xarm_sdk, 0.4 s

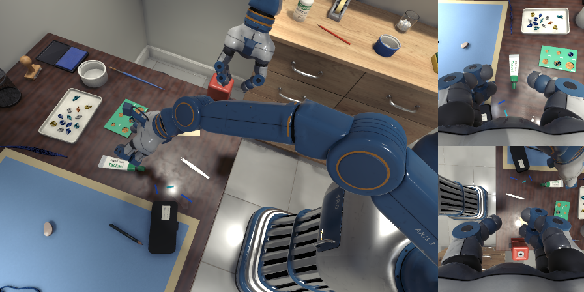R 560 -133 327, 4 47 -88, 100 -3 3, 26, tips 0 -25 116, 15 24 118, -15 24 118. L 758 40 186, 68 16 -72, 18 -98 -5, 44, tips 0 34 108, 15 -33 110, -15 -33 110. Camera 527 304 783, 3 -49 -87, -94 -31 14
right.set_servo_cartesian([560.3, -132.6, 327.4, 178.0, -28.2, 89.2])
right.set_gripper_position(194)
right.move_thumb(0.0, -25.1, 115.8)
right.move_index(15.3, 23.7, 117.6)
right.move_middle(-15.3, 23.7, 117.6)
left.set_servo_cartesian([758.1, 40.1, 186.5, -176.3, -43.9, 7.7])
left.set_gripper_position(329)
left.move_thumb(0.0, 34.1, 107.9)
left.move_index(15.2, -32.8, 109.8)
left.move_middle(-15.2, -32.8, 109.8)

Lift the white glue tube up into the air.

right.set_servo_cartesian([560.4, -132.4, 289.4, 178.0, -28.2, 89.2])
right.set_gripper_position(196)
right.move_thumb(0.0, -25.3, 115.9)
right.move_index(15.3, 23.7, 117.8)
right.move_middle(-15.3, 23.7, 117.8)
left.set_servo_cartesian([758.0, 40.1, 148.5, -176.3, -43.9, 7.7])
left.set_gripper_position(330)
left.move_thumb(0.0, 34.2, 107.9)
left.move_index(15.2, -32.0, 110.0)
left.move_middle(-15.2, -32.0, 110.0)
